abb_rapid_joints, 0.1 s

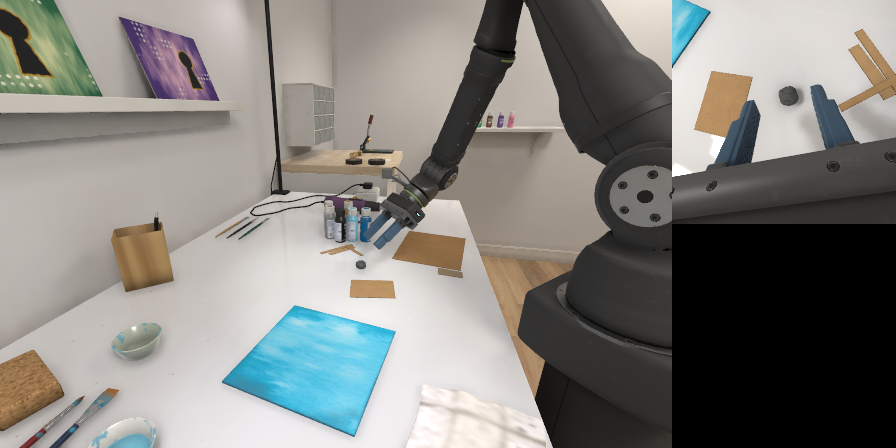R joints 99 44 109 71 52 34, 119 -451 822, 73 -15 -67, -21 -98 0, 52. Camera 550 113 1116, -47 -81 -34, -86 50 -1
MoveAbsJ [98.6,44.2,109.4,70.7,52.1,34.5], vmax, fine, tool0;
g_MoveTo 52.2;

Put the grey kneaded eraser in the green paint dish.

MoveAbsJ [97.6,45.3,109.2,72.2,51.3,33.5], vmax, fine, tool0;
